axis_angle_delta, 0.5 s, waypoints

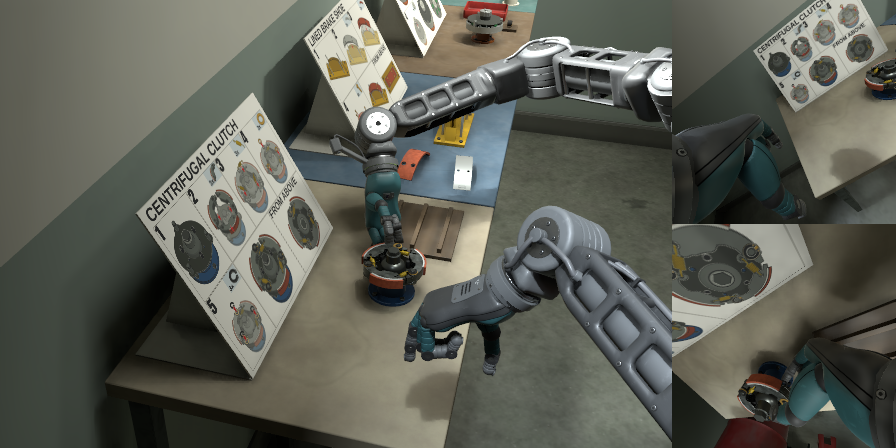R 493 -275 66, -10 99 -8, 1 -8 -100, 22, tips 15 21 124, 15 73 125, 7 43 74, -10 40 66. L 469 118 159, 0 0 -100, -95 30 0, 56, tips 15 2 124, 15 -95 126, 6 -44 74, -10 -40 66. Base. Camera 656 793 802, -6 -84 -55, -100 7 1

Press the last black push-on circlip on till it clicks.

right position: 0.0 0.2 0.3; rotation: -0.88 0.21 -0.43 0.1; gripper: 2.1; thumb: 0.0 0.0 0.0; index: 0.0 0.0 0.0; middle: 0.0 0.0 -0.1; ring: 0.0 0.0 0.0
left position: 0.0 0.0 0.0; gripper: 5.6; thumb: 0.0 0.0 0.0; middle: 0.0 0.0 0.0; ring: 0.0 0.0 0.0
base: 0.0 0.0 0.0
